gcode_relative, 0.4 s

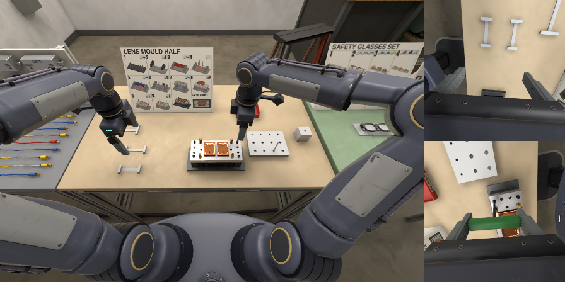R 434 -104 184, 0 0 -100, -99 10 0, 83. L 388 278 187, 0 0 -100, 100 0 0, 110. Base. Head 0 55. Camera 45 0 656, 57 0 -82, 0 -100 0

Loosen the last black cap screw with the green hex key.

T1 G91 G1 X0.2 Y0.4 Z0.6 A-0.2 B0.1 C47.9 S70.0
